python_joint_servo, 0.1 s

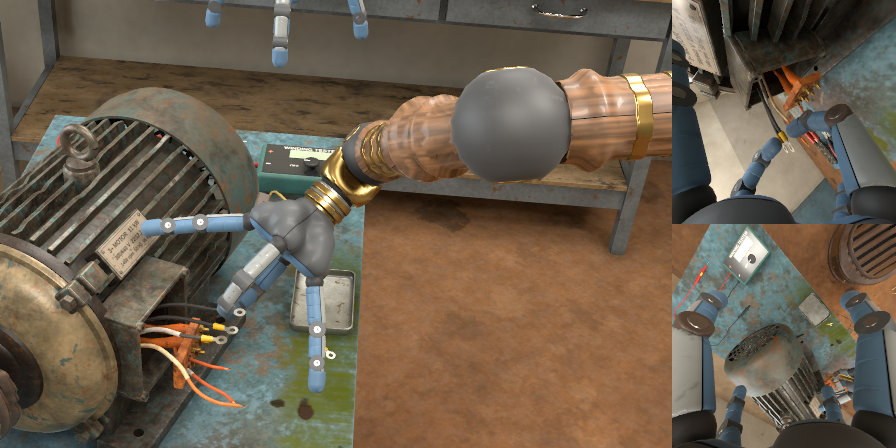R joints 41 92 -82 85 91 -98 -46, 776 -246 428, 0 0 -100, 0 100 0, 195, tips 0 -110 179, 109 0 179, 0 109 179, -109 0 179. L joints 18 91 -125 95 -138 90 -15, 811 175 216, 61 54 -57, -3 -71 -70, 17, tips 0 18 163, 146 0 157, 0 -18 163, -146 0 157. Torso joints 435. Camera 672 1170 1076, 0 -82 -58, -100 -5 6
right.servo_j([0.707, 1.602, -1.423, 1.476, 1.585, -1.718, -0.799])
right.gripper.move(0.195)
right.move_thumb(0.000, -0.110, 0.179)
right.move_index(0.109, 0.000, 0.179)
right.move_middle(0.000, 0.109, 0.179)
right.move_ring(-0.109, 0.000, 0.179)
left.servo_j([0.310, 1.590, -2.176, 1.655, -2.410, 1.570, -0.259])
left.gripper.move(0.017)
left.move_thumb(0.000, 0.018, 0.163)
left.move_index(0.146, 0.000, 0.157)
left.move_middle(0.000, -0.018, 0.163)
left.move_ring(-0.146, 0.000, 0.157)
torso.move(0.435)

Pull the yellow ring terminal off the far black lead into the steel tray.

left.servo_j([0.312, 1.590, -2.177, 1.656, -2.412, 1.568, -0.259])
left.gripper.move(0.016)
left.move_thumb(0.000, 0.017, 0.163)
left.move_index(0.146, 0.000, 0.158)
left.move_middle(0.000, -0.017, 0.163)
